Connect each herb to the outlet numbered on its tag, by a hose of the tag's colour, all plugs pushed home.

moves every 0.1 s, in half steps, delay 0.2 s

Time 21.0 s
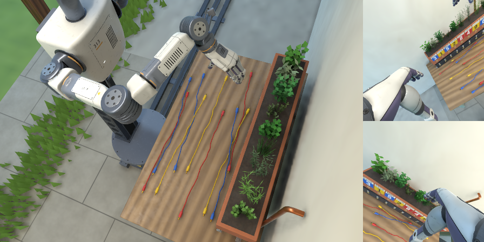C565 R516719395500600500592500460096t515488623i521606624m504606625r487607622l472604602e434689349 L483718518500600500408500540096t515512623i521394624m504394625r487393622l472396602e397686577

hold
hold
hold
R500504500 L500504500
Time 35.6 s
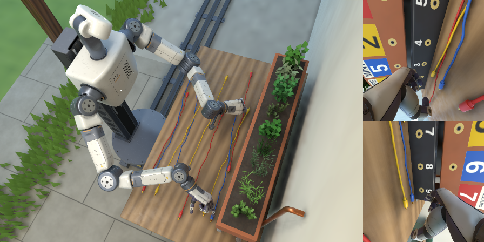C565 R487842289489567427599500486059t515497624i515597625m506544575r490540566l479539560e387814326 L538842424523567571405500531018t516477607i517431608m506456574r490460566l479461559e476816476

Li499499500m499500500
R499504504501500501500 Lm500500501
R494510516502500510500 Li500499500
R487518529504500517500
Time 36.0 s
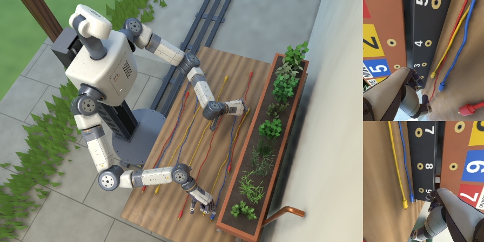C565 R487842289490567426599500486059t515497624i515597625m506544575r490540566l479539560e386814326 L538842424523567571405500531015t517474607i517432607m506456574r490460566l479461559e476816475

R485528540504500522500
R484534539504500522500
R490536526502500515500
R493530510
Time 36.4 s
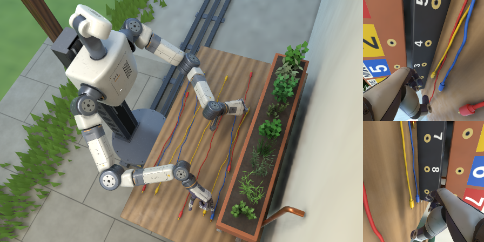C565 R484847295481567428598513486059t515497624i515597625m506544575r490540566l479539560e388815327 L538842424523567571405500531016t517475607i517432607m506456574r490460566l479461559e476816476

R492520503
R485510505
R472504510
R463500515
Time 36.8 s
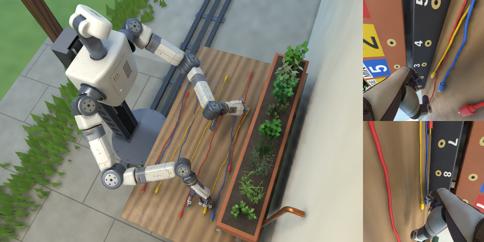C565 R482852298478566428598517486059t515497624i515597625m506544575r490540566l479539560e387817328 L538842424523567571405500531016t517475607i517432607m506456574r490460566l479461559e476816476

R460498518
R467492513
R486480506
R511470494
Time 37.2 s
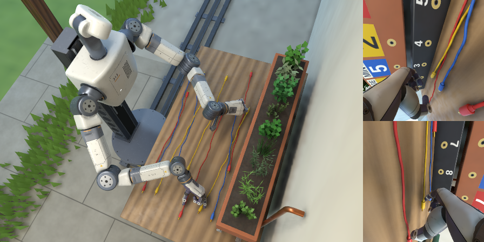C565 R475852301479566428598517487059t515497624i515597625m506544575r490540566l479539560e380817326 L538842424523567571405500531016t517475607i517432607m506456574r490460566l479461559e476816476

R539476481e538484499 L500500500
R558486471
R568494467
R565502470
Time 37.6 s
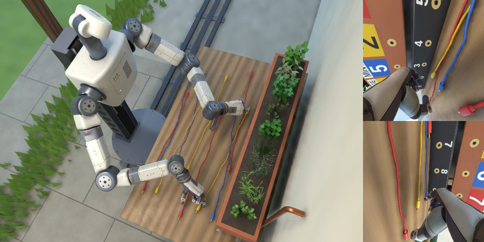C565 R477847300478566428598517486059t515497624i515597625m506544575r490540566l479539560e383816326 L538842424523567571405500531016t517475607i517432607m506456574r490460566l479461559e476816476

R548514476
R530522484
R515524492
R501522499
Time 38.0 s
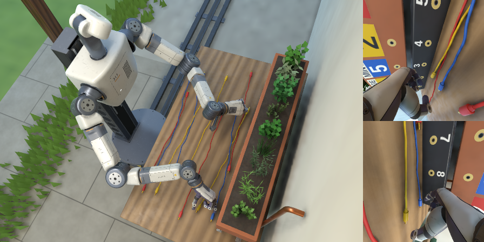C565 R491849293478566429597518486059t515497624i515597625m506544575r490540566l479539560e396814330 L538842424523567571405500531016t517475607i517432607m506456574r490460566l479461559e476816476

R489514506
R475506510
R465500515
R464498513499500499500t500507499i500492498
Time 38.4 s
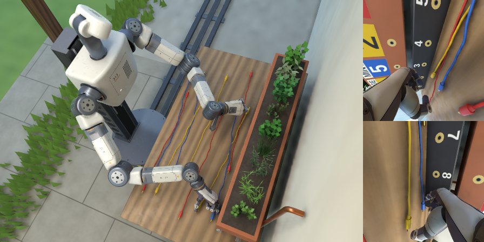C565 R491852293478566428598517486059t515497624i515597625m506544575r490540566l479539560e396815330 L538842424523567571405500531016t517475607i517432607m506456574r490460566l479461559e476816476

R476492506500500494500t500512494i500488492
R492484491498500490500t499513488i500488488
R517472475498500482500t500512484i501488485
R529468467497500479500t501511488i501489490
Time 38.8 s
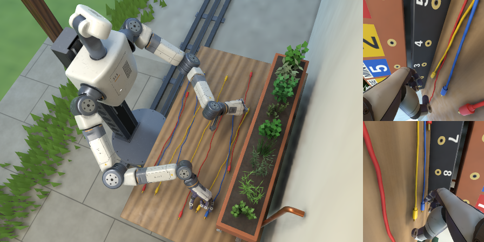C565 R484851295480567428598514486043t515506621i515586620m506544575r490540566l479539560e388816328 L538842424523567571405500531016t517475607i517432607m506456574r490460566l479461559e476816476

R528472472498500482500t502513493i502490494
R520480480498500487500t501505499i500501500m500500499
R509490490t501510496i502491496m500500498r500500499l500500499
Rt500501500i501496500m500500499r500500501l500499500
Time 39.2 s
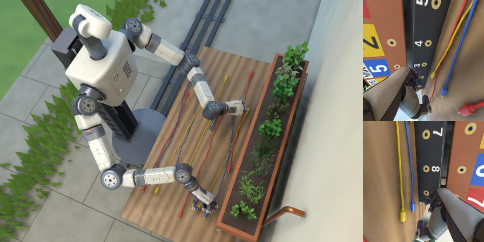C565 R489846290488567427599502486024t516519607i516573608m506544575r490540566l479539560e389815327 L538842424523567571405500531016t517475607i517432607m506456574r490460566l479461559e476816476

Ri500496500
Rt500499501i500499501m500500501r500500501
R500504500t500499500i500498500 L499504501
R500514500500504500500t500504500i500497500l500501500 L496518502500496500500
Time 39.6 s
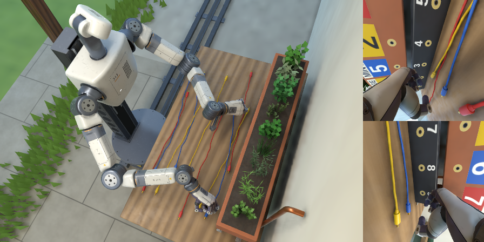C565 R491844288490567427599500486017t517524607i517569608m506544574r490540566l479538560e389815327 L538842424523567571405500531016t517475607i517432607m506456574r490460566l479461559e476816476

R500526500500508500500t501507498i501493498m500500499r500500499l500501499 L492534503500490500500e494506492
R503540500500512500500t500502500i500499500m500500501l500501500 L488550505500484500500
R504546498500512500500t500505498i501494498m500500499l500500499 L485554505500484500500
R504542498500508500500t500499501i500502501m500500501l500500501 L489552503500490500500
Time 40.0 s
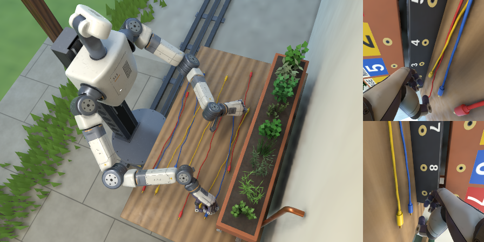C565 R490847288488567427599500483012t517527606i518565607m506544574r490540566l479539559e390816328 L537846425521567571404500528016t517475607i517432607m506456574r490460566l479461559e475817475

R501534499 L495538503500496500500
R500524500 L497526500
R499516501 L500516500
R497514500
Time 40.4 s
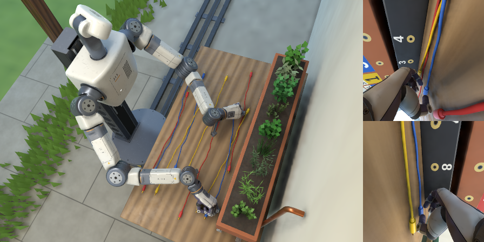C565 R491856288484567428597500478010t516529606i518565607m506544574r490540566l478539560e393819332 L535856426515567573402500520016t517475607i517432607m506456574r490460566l479461559e472820472

hold
Rt504498501
Rt505498501
Rt506497501
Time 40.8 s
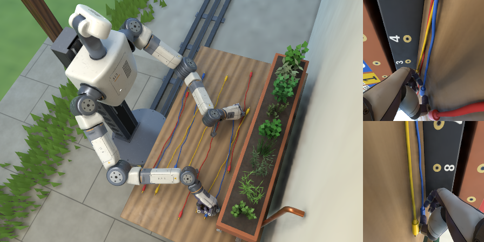C565 R491856288484567428598500478010t514530606i518565607m506544575r490540566l478539560e393819332 L535857426515567573402500520016t516475606i517432607m506456574r490460566l479461559e472820472

hold
R497510497t507497501 L500502500
R497508497t504503501i500495501 L500500500t501495500i500505500
R496506499t503504500i500495500 L503498500
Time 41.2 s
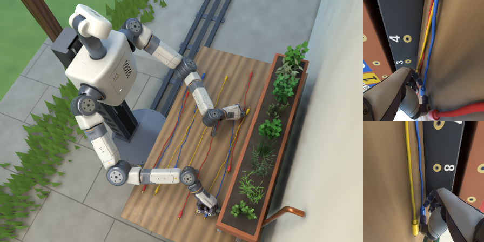C565 R491856288484567428598500478010t515529606i518565607m506544575r490540566l478539560e393819332 L535857426515567573402500520016t516475606i517432607m506456574r490460566l479461559e472820472

Rt502504500i500495500 L503498500
Rt502502500i501495500 Li501505500
Rt500498500i500499500 Lt500499500
Rt501501498i501497498m500500498r500500499l501500498 Lt500498500i500505500
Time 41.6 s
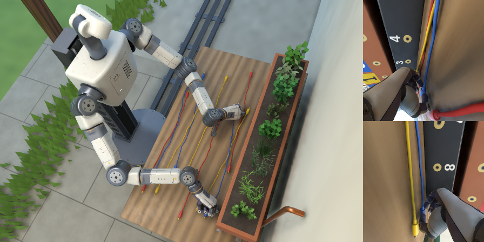C565 R491857288483567428598500478005t517533606i518561608m506544575r490540566l478539560e393819332 L535857426515567573402500521009t517470606i518436608m506456574r490460566l479461559e472820472

Rt501505497i501494496m500500497r500500497 Lt500497500i500505500
Rt501507497i501493496m500500497l501500497 Lt500496500i500505500
Rt500507497i501492497m500500497r500500497 Lt501500500i500501500
Rt500509496m500500497r500500497l500500497 Lt501496498i501504497m500500498r500500499l500500499
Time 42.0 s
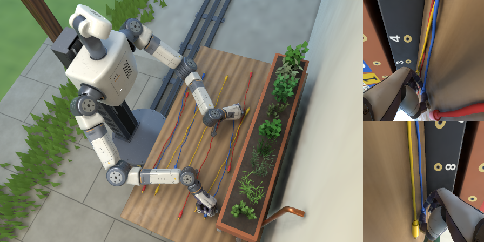C565 R491857288484567428598500478003t518533606i519558607m506544572r490540564l479539558e393820332 L535857426515567573402500521004t517468606i518442608m506456574r490460566l479461559e472820472

Ri502492497m500500497r500500497 Lt501491495i502508494m500500497r500500497l500500497
Rt501510495i502491496m500500497r500500497l500500498 Lt501489494i502510494m500500497
Rm500500497r500500497l500501498 Lm500500497r500500497l501500497
Ri501490495m500500497l500501498 Lt501488494i502512494m500500497r500500497l501499498
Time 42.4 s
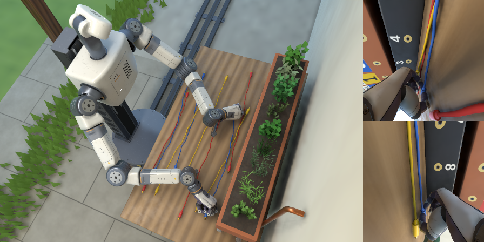C565 R491857288484567428598500478003t517533606i519558608m506544569r491540561l479539555e393820332 L535857426515567573402500520003t518467606i519442608m506456573r490460565l479461558e472820472

Rm500500497r499501498l500501498 Lt501491496i502509496m500500497l501499498
Lt500495497i501506497m500500497r500500497l500500498
Rt501510494m500501498l500501498 Lm500500497l500500498
R500498500t501511494i501490494r500501499 L499498499m500500497r500499497l500500498
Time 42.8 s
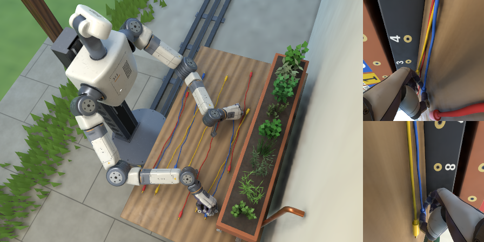C565 R491857288484567428598500478003t517533607i519558608m506544565r490540558l479541553e393819332 L535857426515567573402500521003t518467606i518442608m507456569r490460561l479460555e472820472

R501490501e501492493 L497486495m500500497l500499498
R502476504i502489494r500502499 L496472486500502503500
R502462507500494500500m500500499 L493462475498510509500t500495498m500499498r499499499
R500456508500488500500 L490464467498518514500
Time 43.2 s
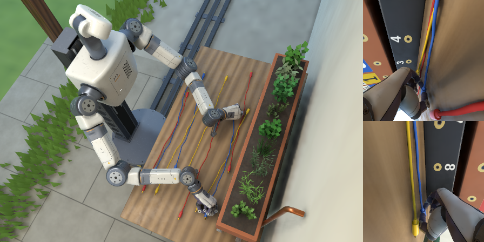C565 R491856288484567428598500478003t517533607i518558608m506545563r490541556l478541551e393819332 L534856425515567573402500521003t518467606i518442608m507456565r490459558l479460552e472820472

R500456508500482500500 L487472461495524520500
R502462510500476500500t501512493 L486480458496528523500r500499499l500499499
R502466510500472500500 L488484457496530526500
R501466511500472500500 L486484455499530526500
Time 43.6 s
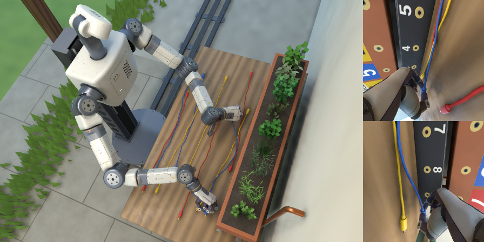C565 R491847290491567427599500487003t517533607i518558608m506545562r490543556l478542551e389815327 L532849418517570569406490534003t517467607i518442608m507455563r490459557l478459552e474817470

R501466511500474500500 L486484455500530524500
R502466510500472500500 L486484455500530521500
R500466508500472500500 L488484457500532521500e508478483
R499466510500472500500 L486486455503534521500e506476481
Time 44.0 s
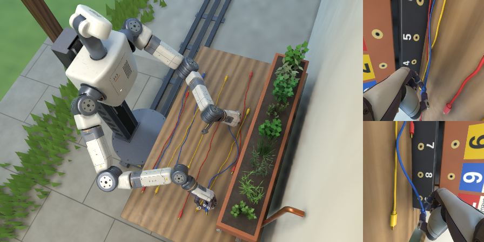C565 R492840292505567426600500507003t517533607i518558608m506545562r490543556l478542551e383811322 L529845408519574565419474553003t517467607i518442608m507455563r490458556l478458551e474814467

R501466511500472500500 L486490455504536517500
R502466510503472500500 L485496454504536514500t500494497i501507497r500499500
R502466510503474500500 L485500454503536508500t501493496i502508496
R502466510500474500500 L485500454502538504500t501492496i502509495
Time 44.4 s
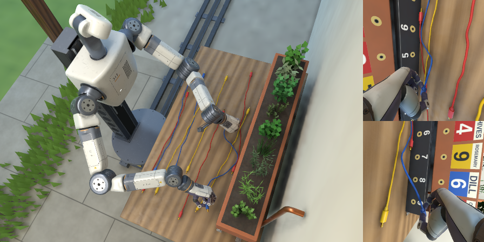C565 R493834294519567428597500525003t517533607i518558608m506545562r490543556l478542551e379807319 L527843400523575561437464568003t517467607i518442608m507455563r490458556l478458551e475810464

R502466510500472500500 L483500456500538503500e504490496
R501466511500472500500 L485500454499538499500t501490495i501510494e510484501
R501470514500472500500 L485500454496538496500t501489494i502511493e509490502
R502478518500472500500 L483500456494538495500i502512493
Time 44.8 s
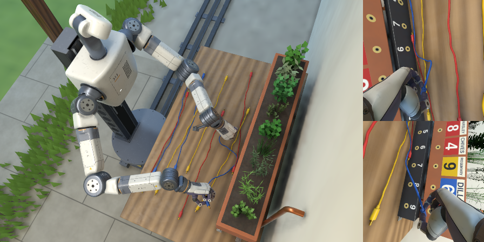C565 R494826297532567433590500544003t517533607i518558608m506545562r490543556l478542551e376801316 L524843390536576555459460582003t517467607i519442608m507455563r490457556l478458551e475808461

R504486525501472499500 L483500456490538493500
R505496531501474501500 L483500456488536492500
R505500534500474500500 L485502454487534491500
R505500534500472500500 L485500454484534491500
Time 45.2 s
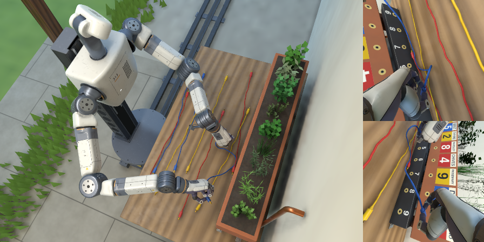C565 R495821301545567441579500561003t517533607i518558608m506545562r490543556l478542551e374796314 L522843380552576539482465592003t517467607i518442608m507455563r490457556l478458551e476808461

R503500535500472500500 L485500457482534490500
R506500535500472500500 L485500457481534491500
R506502535501472501500 L483502456480532493500
R509502529501472501500 L488504457478532491500
